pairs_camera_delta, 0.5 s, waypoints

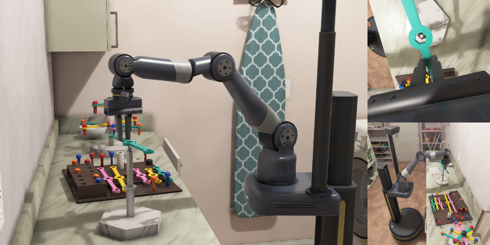R -188 43 1592, 1 98 18, -89 9 -44, 15. Base. Camera 633, 0 -98 -19

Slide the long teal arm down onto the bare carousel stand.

position x=+0 y=+26 z=+5 rotation rx=+0.3 ry=-0.6 rz=+0.3 grip=-15 | base forward=+0 left=+0 turn_left=+0.0
